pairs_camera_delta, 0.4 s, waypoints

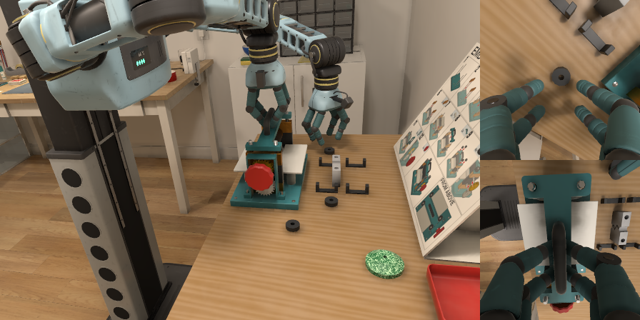R 67 -94 818, 13 86 49, 95 3 -30, 0, tips 18 -8 130, 19 7 130, -19 8 130, -19 -7 130. L 230 -65 967, 10 88 46, -89 28 -35, 38, tips 18 27 131, 19 -27 131, -19 -27 131, -19 27 131. Base. Camera 1257, -10 -88 -46

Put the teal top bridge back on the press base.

R: position x=+2 y=+14 z=+7 rotation rx=+0.0 ry=+0.0 rz=-0.1 thumb thumb_x=+0 thumb_y=+1 thumb_z=+0 index index_x=+0 index_y=-1 index_z=+0 middle middle_x=+0 middle_y=-1 middle_z=+0 ring ring_x=+0 ring_y=+1 ring_z=+0 | L: grip=+1 thumb thumb_x=+0 thumb_y=+0 thumb_z=+0 index index_x=+0 index_y=+0 index_z=+0 middle middle_x=+0 middle_y=+0 middle_z=+0 ring ring_x=+0 ring_y=+0 ring_z=+0 | base forward=+0 left=+0 turn_left=+0.0
